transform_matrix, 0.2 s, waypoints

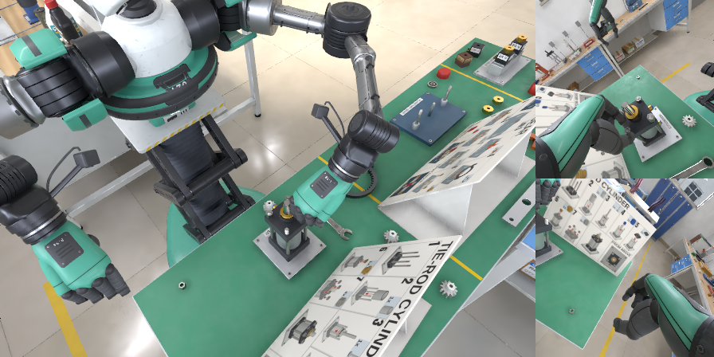R 416 -319 214, -2 0 -100, 100 8 -2, 21, tips 15 21 124, 15 72 125, 6 43 74, -10 40 66, -21 39 59. L 516 25 153, -13 0 -99, 5 100 0, 2, tips 17 -34 124, 16 -56 125, 6 -45 63, -10 -42 56, -22 -42 51. Base. Camera 756 -223 733, -50 34 -80, 65 76 -8
right matrix: -0.081 0.997 -0.018 0.416 0.997 0.081 0.000 -0.319 0.001 -0.018 -1.000 0.214; gripper: 0.021; thumb: 0.015 0.021 0.124; index: 0.015 0.072 0.125; middle: 0.006 0.043 0.074; ring: -0.010 0.040 0.066; little: -0.021 0.039 0.059
left matrix: -0.990 0.054 -0.127 0.516 0.054 0.999 0.002 0.025 0.127 -0.005 -0.992 0.153; gripper: 0.002; thumb: 0.017 -0.034 0.124; index: 0.016 -0.056 0.125; middle: 0.006 -0.045 0.063; ring: -0.010 -0.042 0.056; little: -0.022 -0.042 0.051
base: 0.000 0.000 0.000

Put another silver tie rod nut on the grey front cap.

right matrix: -0.094 0.995 -0.019 0.415 0.996 0.094 0.002 -0.320 0.004 -0.019 -1.000 0.214; ring: -0.010 0.039 0.065; little: -0.021 0.038 0.059
left matrix: -0.986 0.106 -0.130 0.519 0.104 0.994 0.017 0.026 0.131 0.004 -0.991 0.154; gripper: 0.000; thumb: 0.017 -0.039 0.122; index: 0.017 -0.051 0.123; ring: -0.010 -0.041 0.056
base: 0.000 -0.001 -0.001
